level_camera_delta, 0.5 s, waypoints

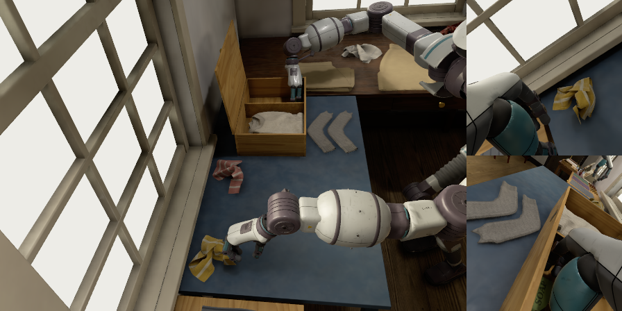R 193 1104 1596, 0 100 -1, -14 -1 -99, 73, tips 22 11 153, 30 105 155, 6 104 155. L -71 982 640, 0 100 0, 99 0 -13, 31, tips 21 -32 153, 30 -84 154, 6 -83 155. Base. Camera 1156, -8 67 74, 99 11 0

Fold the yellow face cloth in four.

R493378493500503500499t500500500i500500500m500501500 L500500500500500500501t500500500i500500500m500499500 B500500500
